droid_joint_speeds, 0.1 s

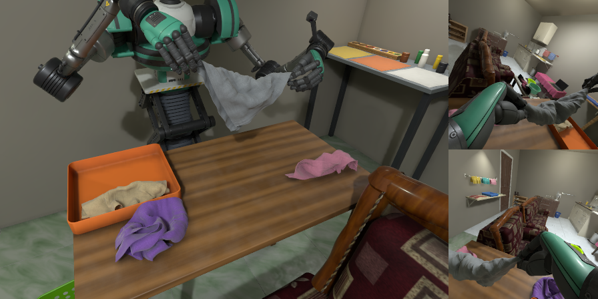R joints 72 43 -31 115 59 -82 58, 558 -107 354, 18 49 -85, 98 0 21, 0, tips 13 40 125, 22 51 126, 3 50 126, -12 47 122, -27 49 109. L joints 34 32 6 105 85 -73 32, 551 183 270, -5 -91 -42, -99 9 -8, 0, tips 13 -42 125, 22 -52 126, 4 -51 125, -13 -50 122, -28 -52 109. Torso joints 200. Base. Camera 1140 -333 541, -73 38 -56, 46 89 1

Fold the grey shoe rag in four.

[0.00, 0.00, 0.00, 0.00, 0.00, 0.00, 0.00, 1.00, 0.000, 0.000, 0.000, 0.000, 0.000, 0.000, 0.000, 0.000, 0.000, 0.000, 0.000, 0.000, 0.000, 0.000, 0.000, 0.00, 0.00, 0.00, 0.00, 0.00, 0.00, 0.00, 0.89, 0.003, 0.015, -0.003, 0.001, -0.023, -0.003, 0.000, -0.017, 0.000, 0.000, -0.018, -0.001, 0.003, -0.016, 0.000, 0.000, 0.000, 0.000, 0.00]
